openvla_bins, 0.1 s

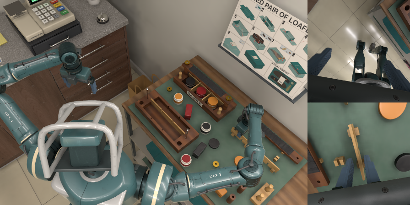R 433 151 1310, 1 55 83, -78 53 -34, 23. L -308 -65 1134, 1 55 83, 96 23 -16, 110. Base. Camera 1254, 0 -55 -83

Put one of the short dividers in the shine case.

128 132 133 128 128 128 53 128 128 128 128 128 128 255 128 128 128
